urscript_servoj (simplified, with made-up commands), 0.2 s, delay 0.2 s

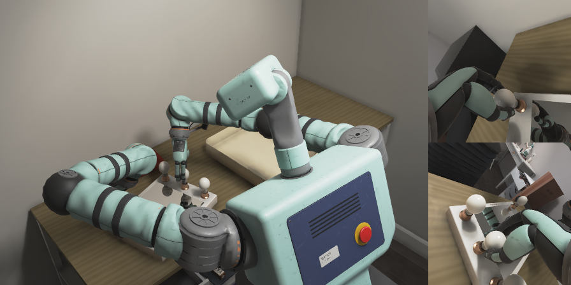R joints 102 20 -59 42 146 -116 -57, 615 21 92, 0 1 -100, -75 67 0, 30, tips 12 17 105, 18 60 106, 3 60 105. L joints 113 66 -98 107 104 -115 173, 603 263 93, 0 0 -100, -40 -92 0, 31, tips 12 -16 105, 18 -60 106, 4 -59 106. Torso joints 52. Base. Camera -345 524 995, 68 -44 -59, -57 -82 -4
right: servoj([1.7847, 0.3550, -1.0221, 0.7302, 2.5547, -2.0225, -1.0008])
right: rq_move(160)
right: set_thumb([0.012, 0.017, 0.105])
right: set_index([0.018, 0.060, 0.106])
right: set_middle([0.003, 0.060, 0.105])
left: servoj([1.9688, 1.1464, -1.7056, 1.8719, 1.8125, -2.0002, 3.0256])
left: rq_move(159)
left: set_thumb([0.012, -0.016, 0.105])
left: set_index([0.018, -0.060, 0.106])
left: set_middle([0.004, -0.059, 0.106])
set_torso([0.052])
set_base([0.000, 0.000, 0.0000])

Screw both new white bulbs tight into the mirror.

right: servoj([1.7722, 0.3800, -1.0205, 0.7789, 2.5310, -1.9719, -0.9637])
right: rq_move(209)
right: set_thumb([0.013, 0.028, 0.102])
right: set_index([0.018, 0.052, 0.103])
right: set_middle([0.003, 0.058, 0.104])
left: servoj([1.9552, 1.1660, -1.6910, 1.8998, 1.7653, -1.9797, 2.9799])
left: rq_move(210)
left: set_thumb([0.013, -0.030, 0.101])
left: set_index([0.018, -0.051, 0.103])
left: set_middle([0.004, -0.056, 0.104])
set_base([0.000, 0.000, -0.0003])
